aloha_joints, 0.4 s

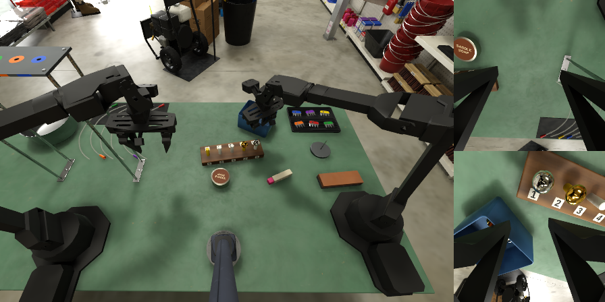R joints 45 16 88 -4 66 18, 396 -148 883, 16 7 -98, -48 88 -2, 40. L joints 60 -2 90 1 95 59, 227 177 997, -4 4 -100, 1 100 4, 66. Camera -88 -4 1418, 57 -3 -82, -6 -100 0
[1.042, -0.037, 1.572, 0.021, 1.662, 1.031, 1.00, 0.792, 0.284, 1.542, -0.072, 1.149, 0.309, 0.61]

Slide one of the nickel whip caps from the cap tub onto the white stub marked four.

[1.042, -0.037, 1.572, 0.021, 1.662, 1.031, 1.00, 0.687, 0.445, 1.300, -0.019, 1.253, -0.048, 0.57]
